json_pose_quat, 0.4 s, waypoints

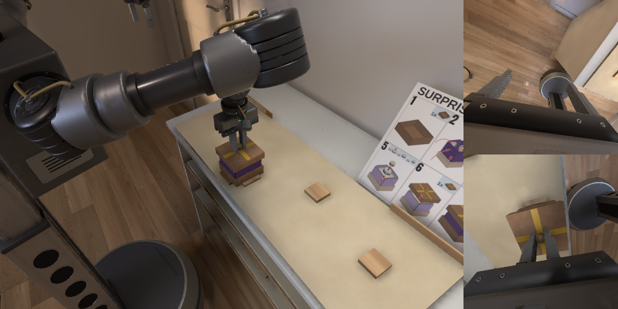R 443 -278 115, 0 1 -100, -98 19 0, 17. L 564 387 296, 0 0 -100, 0 -100 0, 110. Camera 27 -799 693, 44 59 -67, 74 -66 -10
{"right": {"position": [0.443, -0.278, 0.115], "rotation": [0.002, -0.638, 0.770, 0.003], "gripper": 0.017}, "left": {"position": [0.564, 0.387, 0.296], "rotation": [0.000, 1.000, 0.000, 0.000], "gripper": 0.110}}

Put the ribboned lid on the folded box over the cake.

{"right": {"position": [0.443, -0.279, 0.113], "rotation": [0.001, -0.638, 0.770, 0.003], "gripper": 0.035}, "left": {"position": [0.564, 0.386, 0.296]}}
